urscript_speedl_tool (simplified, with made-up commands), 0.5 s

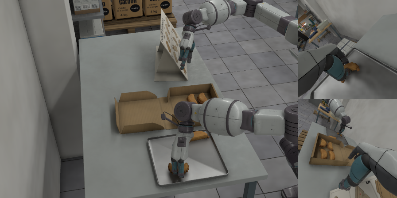R 151 1052 1723, -9 97 -21, -38 -22 -90, 67, tips 21 -1 153, 22 118 154, 9 54 93. L 71 1172 1073, 0 100 0, 18 0 98, 6, tips 23 -49 150, 29 -75 153, 5 -76 153. Base. Camera 1195, -3 60 80, 100 5 0

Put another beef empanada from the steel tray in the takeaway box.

right: speedl(in_tool([0.000, 0.000, 0.000, 0.00, 0.00, 0.00]), a=5)
right: rq_move(111)
right: set_thumb([0.000, 0.000, 0.000])
right: set_index([0.000, 0.000, 0.000])
right: set_middle([0.000, 0.000, 0.000])
left: speedl(in_tool([0.000, 0.000, -0.045, 0.00, 0.00, 0.00]), a=5)
left: rq_move(255)
left: set_thumb([-0.004, 0.031, 0.012])
left: set_index([0.001, -0.017, 0.009])
left: set_middle([0.000, -0.005, 0.005])
set_base([0.000, 0.000, 0.000])
